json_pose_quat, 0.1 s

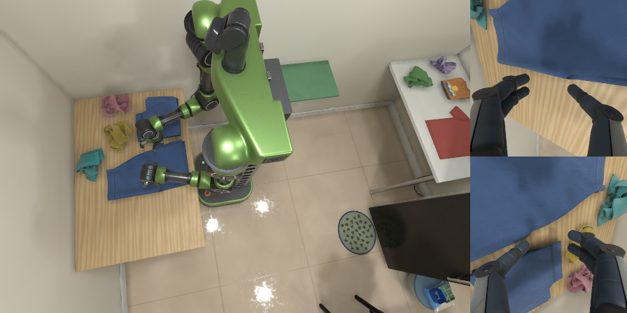R 439 -95 142, 42 0 -91, 91 0 42, 60, tips 0 -39 146, 12 38 146, -12 38 146. L 439 131 142, 42 0 -91, -91 0 -42, 60, tips 0 39 146, 12 -38 147, -12 -38 147. Base. Camera 157 434 1524, -13 -27 -95, -98 17 9
{"right": {"position": [0.439, -0.095, 0.142], "rotation": [0.154, 0.690, 0.691, 0.152], "gripper": 0.060, "thumb": [0.000, -0.039, 0.146], "index": [0.012, 0.038, 0.146], "middle": [-0.012, 0.038, 0.146]}, "left": {"position": [0.439, 0.131, 0.142], "rotation": [0.152, -0.692, 0.689, -0.154], "gripper": 0.060, "thumb": [0.000, 0.039, 0.146], "index": [0.012, -0.038, 0.147], "middle": [-0.012, -0.038, 0.147]}, "base": [0.000, 0.000, 0.000]}

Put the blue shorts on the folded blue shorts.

{"right": {"position": [0.443, -0.093, 0.132], "rotation": [0.139, 0.693, 0.693, 0.138], "thumb": [0.000, -0.039, 0.145], "index": [0.012, 0.038, 0.147]}, "left": {"position": [0.442, 0.130, 0.132], "rotation": [0.138, -0.694, 0.692, -0.138]}}
